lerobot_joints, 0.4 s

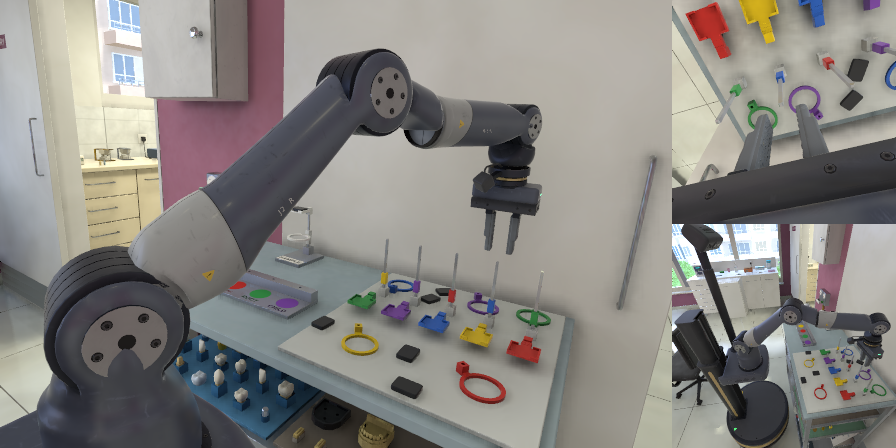R joints 21 57 32 2 86 -22, 665 -228 175, 10 0 -100, -1 100 0, 28. Torso joints 492. Base. Camera -121 -366 383, 81 53 -24, 55 -83 4
{"j1.pos": 21.4, "j2.pos": 56.7, "j3.pos": 32.3, "j4.pos": 2.1, "j5.pos": 85.6, "j6.pos": -22.3, "grip.pos": 25, "t1.pos": 492.4, "forward.pos": 0.0, "left.pos": 0.0, "turn_left.pos": 0.0}

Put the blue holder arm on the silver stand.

{"j1.pos": 21.7, "j2.pos": 57.0, "j3.pos": 37.5, "j4.pos": 2.2, "j5.pos": 80.1, "j6.pos": -22.7, "grip.pos": 25, "t1.pos": 492.4, "forward.pos": 0.0, "left.pos": 0.0, "turn_left.pos": 0.0}
